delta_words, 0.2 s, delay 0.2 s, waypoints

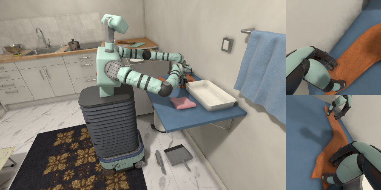R 290 573 1054, 0 100 1, 78 0 62, 26, tips 13 20 105, 17 58 105, 3 59 105. L 386 573 1250, 1 100 0, -100 1 -8, 34, tips 12 -16 105, 17 -63 106, 3 -62 105. Base. Camera 1436, -3 52 85, 100 7 0

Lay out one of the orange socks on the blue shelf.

R down 2 cw 1 close 6t500506500i501496500m500497501 L left 1 down 4 tipaway 0 close 6t501496500i500505500m500503501 B500501501
